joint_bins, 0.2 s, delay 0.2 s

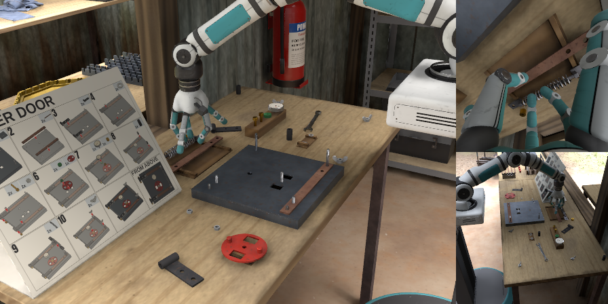R joints -19 62 63 0 55 19, 709 226 70, 0 0 -100, 100 0 0, 32, tips 0 -24 147, 113 -37 129, 14 19 146, -14 19 147, -113 -37 129. Torso joints 788. Base. Camera -122 1347 704, 48 -76 -44, -85 -52 -3

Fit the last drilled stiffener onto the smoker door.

128 138 122 128 123 128 52 128 128 128 128 128 128 128 128 128 128 128 128 128 128 128 128 128 128 128
